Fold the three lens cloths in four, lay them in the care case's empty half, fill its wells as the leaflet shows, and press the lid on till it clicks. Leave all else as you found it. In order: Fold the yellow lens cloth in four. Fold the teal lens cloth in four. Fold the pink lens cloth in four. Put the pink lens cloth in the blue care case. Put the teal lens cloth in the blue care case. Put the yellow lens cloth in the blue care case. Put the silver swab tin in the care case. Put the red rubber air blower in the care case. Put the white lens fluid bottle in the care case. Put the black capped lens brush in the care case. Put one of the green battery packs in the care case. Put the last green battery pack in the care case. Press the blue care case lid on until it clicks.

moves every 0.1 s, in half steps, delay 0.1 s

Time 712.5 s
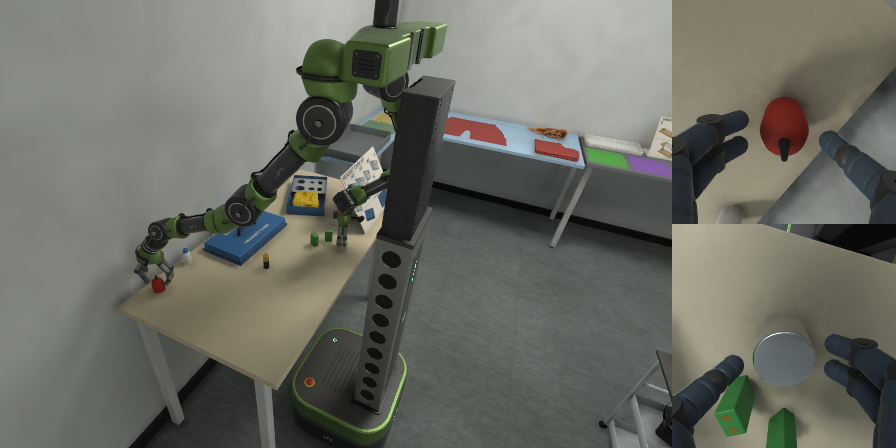C534 R518738575500600500492500400065t500458645i512541646m488540647e586651598 L348741500500600501400500494058t500538645i512463647m488463647e441645485

R502510499 L502512499
R502510499 L502512499
R502510499 L502512499
L502510499
hold
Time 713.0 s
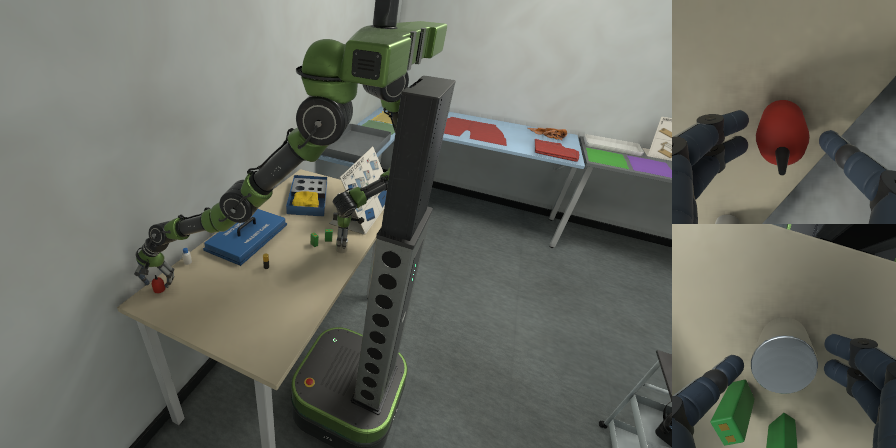C534 R518740575500600500492500400065t500458645i512541646m488540647e586652598 L348744500500600501400500494058t500538645i512463647m488463647e437642485

hold
R502500499
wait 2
Rt500505500i500495500m500495500 Lt500495500i500505500m500505500
hold
Rt500505500i500495500m500495500 Lt500495500i500505500m500505500
Rt500505500i500495500m500495500 Lt500495500i500505500m500505500
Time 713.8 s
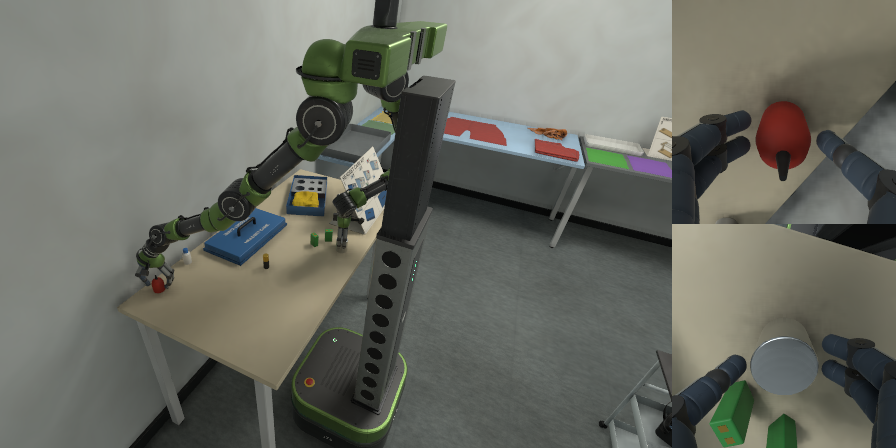C534 R518740575500600500492500400058t500462645i512537646m488537647e586652598 L348745500500600501400500494050t500534646i512467647m488467647e437642486

Rt500505500i500495500m500495500 Lt500495500i500506500m500505500
Rt500505500i500495500m500495500 Lt500495500i500506500m500505500
Rt500505500i500495500m500495500 Lt500495500i500506500m500505500
Rt500499500i500495500m500499500 Lt500495500i500506500m500505500
Rt500501500i500499500m500499500 Lt500500499i500501500m500505500
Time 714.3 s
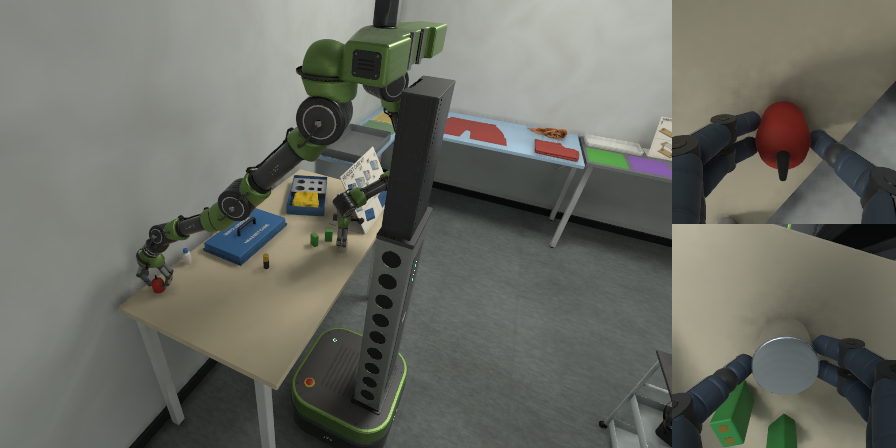C534 R518740575500600500492500400047t500467645i512531647m488532647e586652598 L348745500500600501400500494037t500528646i512474647m488474647e437642486

Rt500505499i500498499m500497499 Lt500499500i500502500m500501500
Rt500509498i500496499m500494499 Lt500495498i500504498m500502499
Rt500510498i500494499m500493499 Lt500491498i500507498m500504499
Lt500489497i500508498m500506498
Ri500493499m500492499
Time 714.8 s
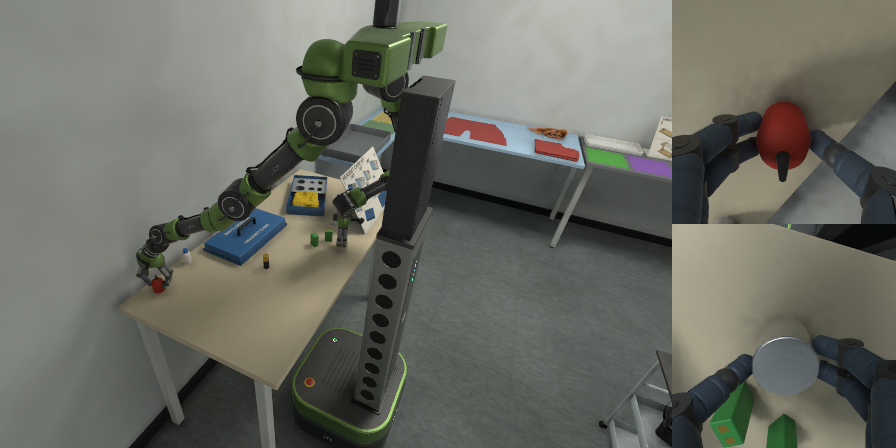C534 R518740575500600500492500400045t500469645i512531646m488531647e586652598 L348745500500600501400500494034t500526645i512475647m488475647e437642486

Lt500492498i500508498m500506498
hold
Li500508498
hold
hold
hold
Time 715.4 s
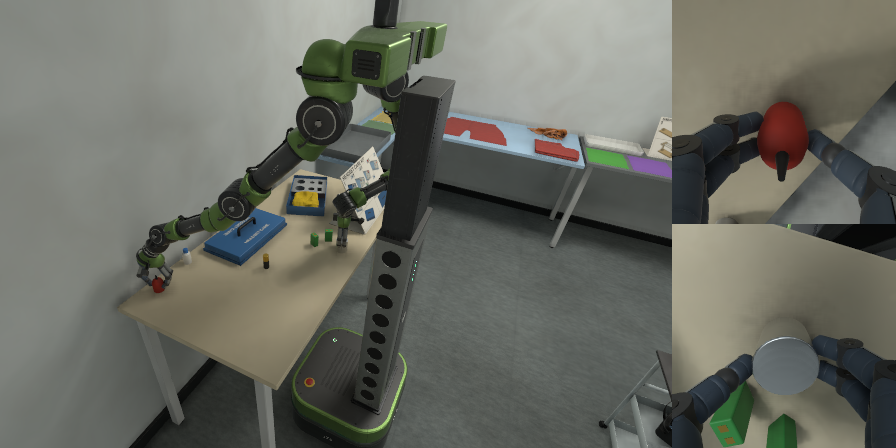C534 R518740575500600500492500400045t500469645i512531646m488531647e586652598 L348745500500600501400500494032t500525645i512476647m488477646e437642486

R502492499 L502492499
R502480499 L502488499
R499466498 L502480499
R499454498 L502474499
R497442499 L504468500499500498500
R496432500 L504462500
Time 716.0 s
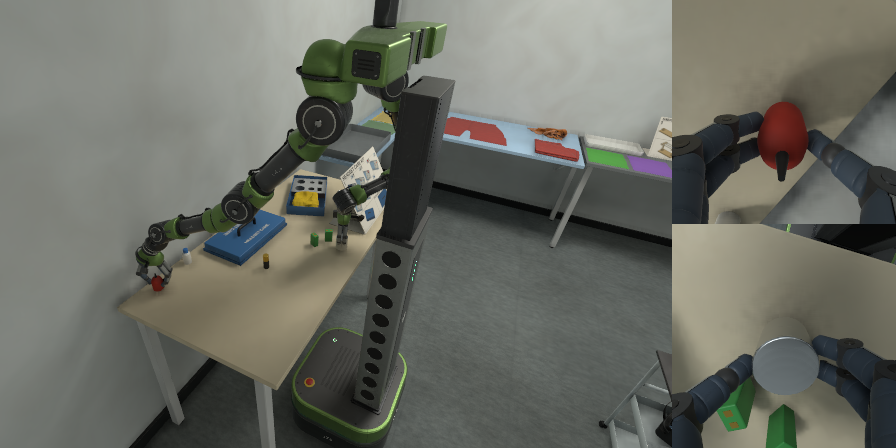C534 R518734575500600500492500400045t500469645i512531646m488531647e588650599 L348741500500600501400500494032t500525645i512476647m488477646e441645485

R478428500 L506458499
R462430503500498500500 L506456498
R444438506500496500500 L506454499
R432448509500494500500 L504454500
R425458519502494499500 L508454503498502501500
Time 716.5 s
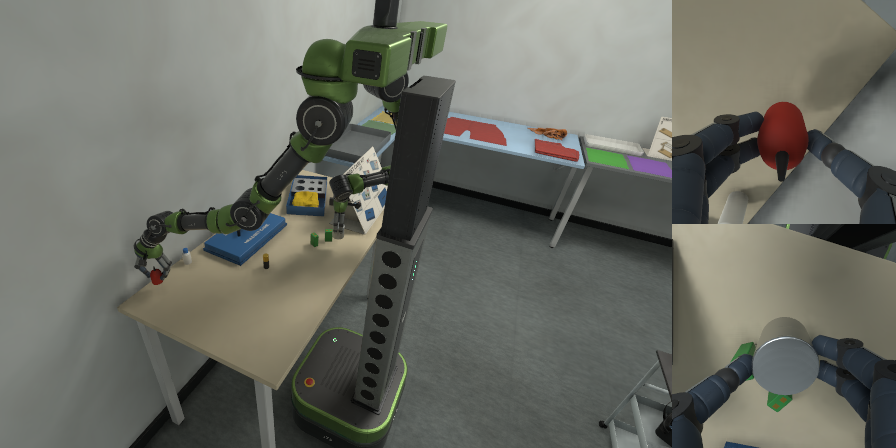C534 R509718576500600499494499400045t500469645i512531646m488531647e587653591 L349731501500600500400500494032t500525645i512476647m488477646e447650484

R425464528502494499500 L509454507
R428470540500492500500 L514456512
R432474549501492502500 L515458515500502500500
R434478554501492502500 L517460519
R436480558501492502500 L518462521500504500500
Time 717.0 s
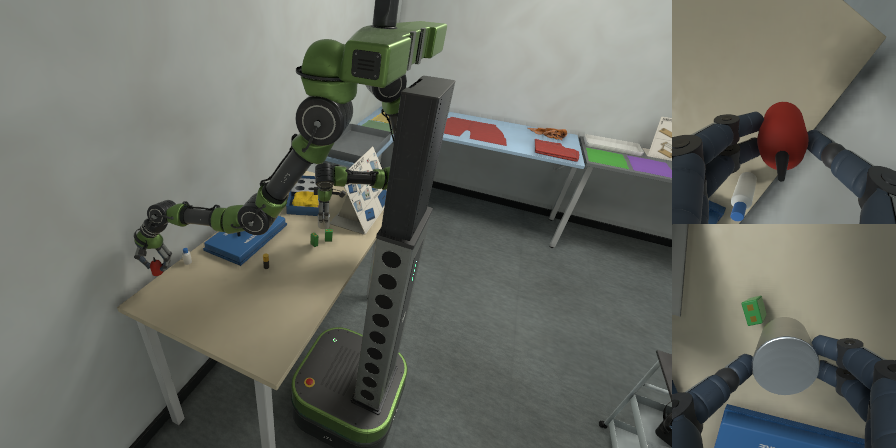C534 R494712583501600499499499400045t500469645i512531646m488531647e578659577 L351723503500600499400500495032t500525645i512476647m488477646e452653484

R436482560501492502500 L519464524
R440484563502492499500 L520466526500504500500
R443486566502492499500 L523470527501504497500
R444488567503492501500 L522472532
R447492568501490502500 L525480533500504500500
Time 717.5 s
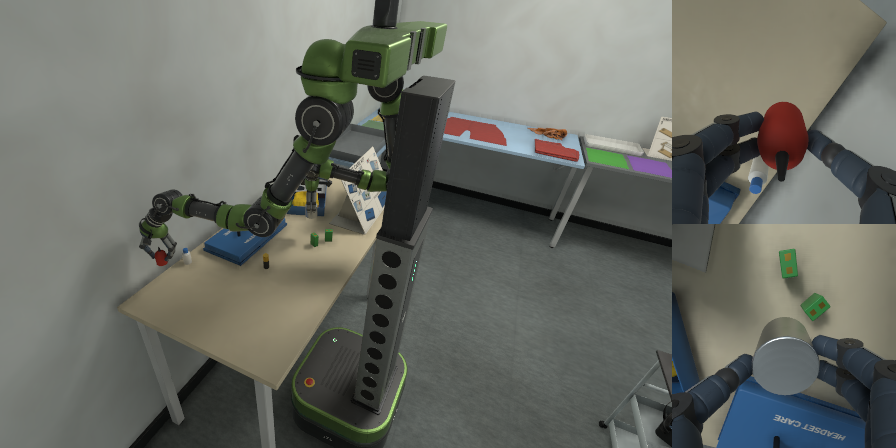C534 R479709598501600500505499400045t500469645i512530646m488531647e565663570 L355715509500600500400500498032t500525645i512476647m488477646e455655485

R449494569501490502500 L526484535500504500500
R453496574501490502500 L526488537500506500500
R459498578501492502500 L525490537500506500500
R465500580503492501500 L525490539500506500500
R470500582502490499500 L527492538
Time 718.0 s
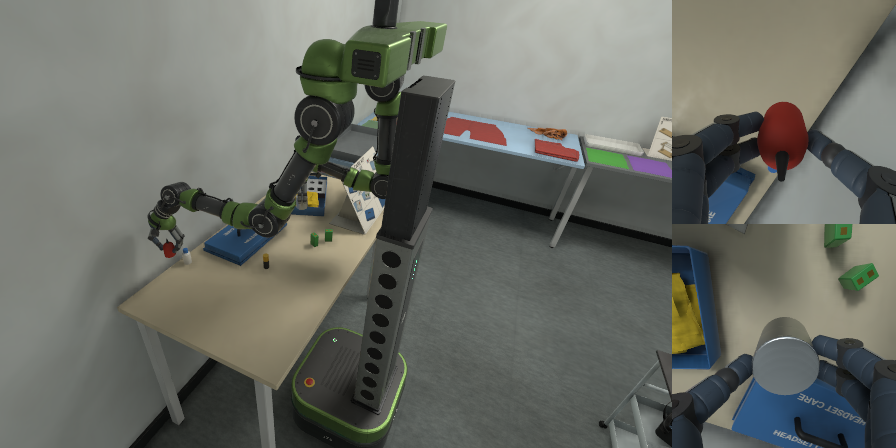C534 R470708613500600499512499401045t500469645i512530646m488531647e552665570 L360713516500600500400500502032t500525645i512476647m488477646e459656487

R473500585500490500500 L527492538500504500500
R476500586501490502500 L526494537500504500500
R480502587501492502500 L525494537500506500500
R485502587503492501500 L525494537502506499500
R487502588503492501500 L525492539502506499500
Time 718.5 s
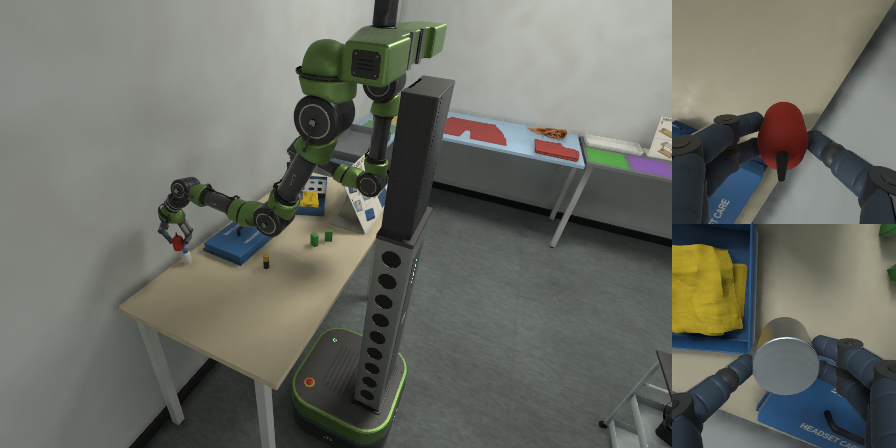C534 R463709634501600499520499402045t500469645i512530646m488531647e541665574 L365712526500600500400500506032t500525645i512476647m488477646e462657489

R489502587502492499500 L525494539
R491504586500492500500 L525496537500504500500
R492504588500492500500 L525496537500504500500
R494504587501492502500 L523496538500506500500
R494504587501492502500 L524496540
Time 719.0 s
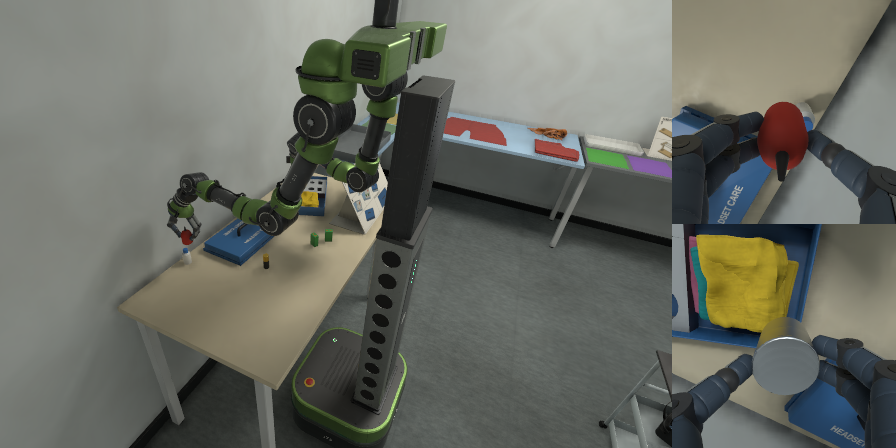C534 R461710651501600499525499403045t500469645i512530646m488531647e532664582 L370711533500600500400500509032t500525645i512476647m488477646e464657491

R496504588503494501500 L523496538500504500500
R498506588503494501500 L525496537500504500500
R500506587502494499500 L525496537500506500500
R502508586500494500500 L525496539
R503508588500494500500 L523496538500504500500
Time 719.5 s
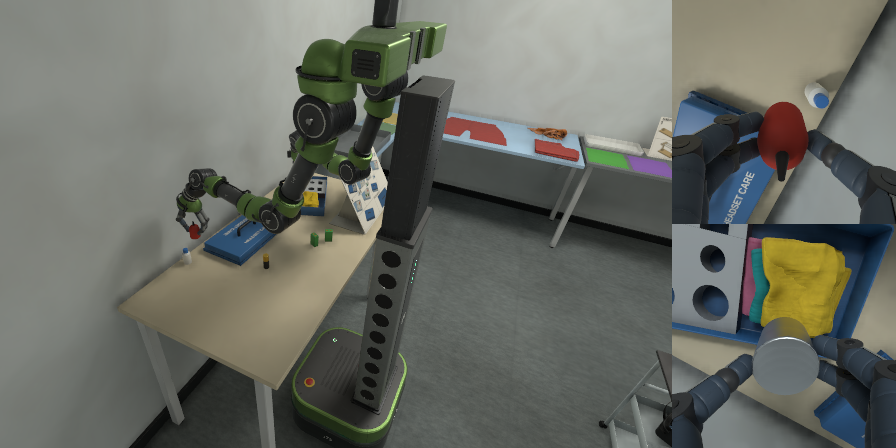C534 R460712673501600500531499405045t500469645i512530646m488531647e524661593 L375711543500600500401500513032t500525645i512476647m488477646e465657494

R505512587 L523496538500504500500
R506516586503496501500 L523498538500506500500
R507520582503496501500 L523498538502506499500
R506530569 L522498536
R505540552501496502500 L519498535502504499500
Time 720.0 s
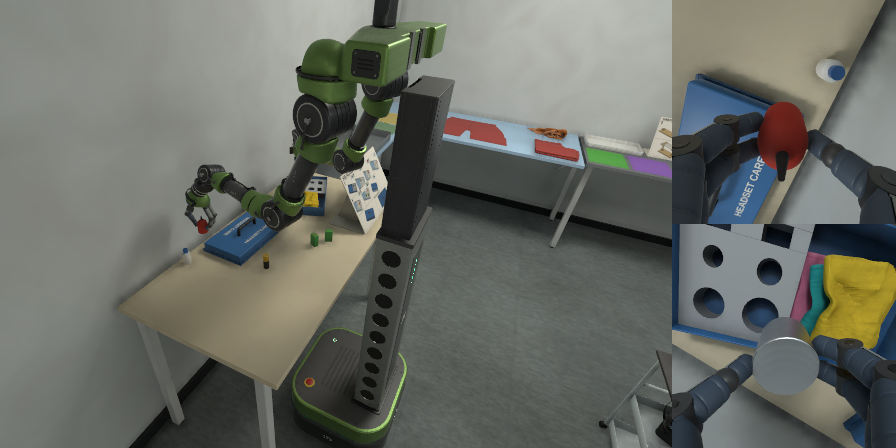C534 R461716690501600500533499406045t500469645i512530646m488531647e518656606 L380710551500600500401500516032t500525645i512476647m488477646e466657496

R504548529 L517498530500504500500
R503546512 L515498524
R501538502 L512498517500502500500
R501530497 L509498511
hold
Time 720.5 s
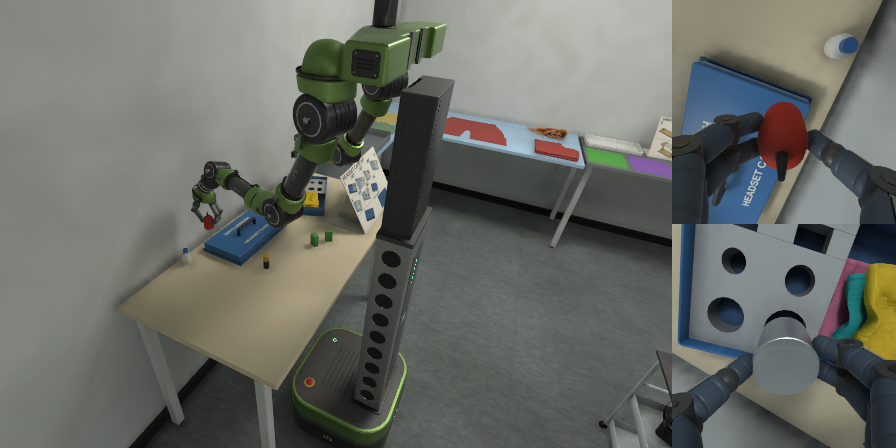C534 R461726696500600500535500406045t500469645i512530646m488531647e517653611 L383710558500600500402501518032t500525645i512476647m488477646e466656499

R500506496
hold
R503498497
hold
hold
hold
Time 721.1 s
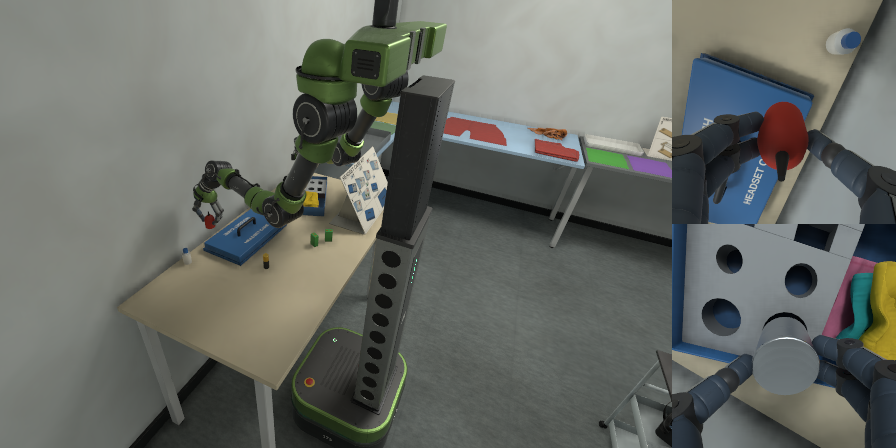C534 R461728696500600500535500406045t500469645i512531646m488531647e517653611 L383710558501600500402501519032t500525645i512476647m488477646e466656499

R501496497
L502498495
hold
hold
R501496497
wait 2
R501498497
R503504497
R502508495
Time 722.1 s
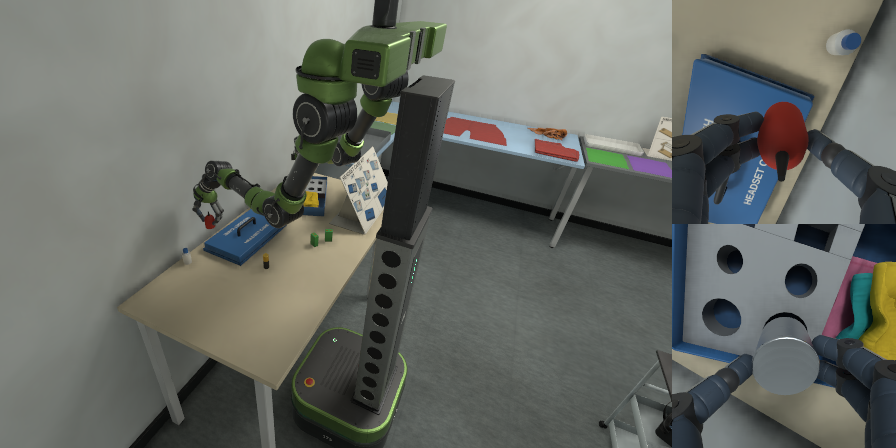C534 R461728696500600500535500406045t500469645i512530646m488531647e517653611 L383710558501600500402501519032t500525645i512476647m488477646e467656499

R502510495
R501510497
R499512498
R501512497
R501512497
